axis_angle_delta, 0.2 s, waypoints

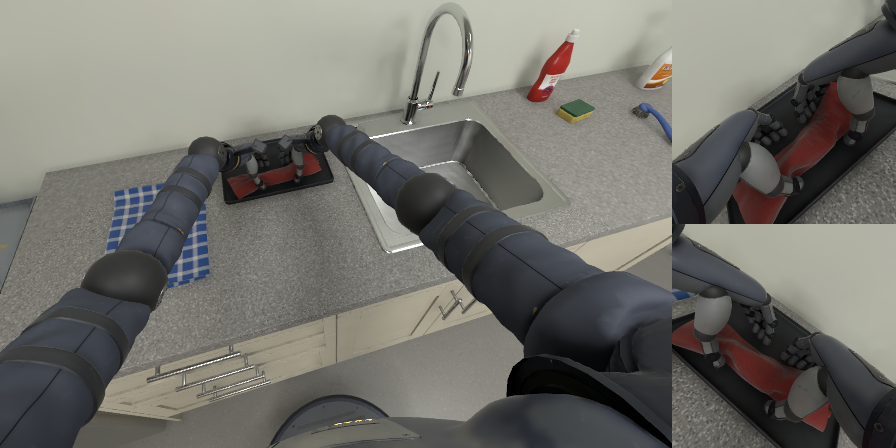R 754 -43 23, 0 27 -96, 95 30 8, 64, tips 15 7 124, 21 86 125, 4 86 125, -12 87 122, -28 89 109. L 751 33 25, 3 -27 -96, -97 21 -9, 65, tips 15 -7 124, 21 -86 126, 4 -87 125, -12 -87 122, -28 -89 109. Base. Head -14 54. Camera 121 -18 616, 57 -14 -81, -24 -97 0

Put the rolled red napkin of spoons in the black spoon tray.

right position: -0.1 0.0 0.4; rotation: -0.03 -0.19 -0.98 0.5; gripper: 6.4; thumb: 0.0 -0.1 0.0; index: 0.0 0.0 0.0; middle: 0.0 0.1 0.0; ring: 0.0 0.1 0.0; little: 0.0 0.0 0.0
left position: -0.1 0.0 0.3; rotation: 0.04 0.47 -0.88 0.6; gripper: 6.5; thumb: 0.0 0.0 -0.1; index: 0.0 0.0 0.0; middle: 0.0 0.0 0.0; ring: 0.0 0.0 0.0; little: 0.0 0.0 0.0
base: 0.0 0.0 0.0
head: 0.1 0.0
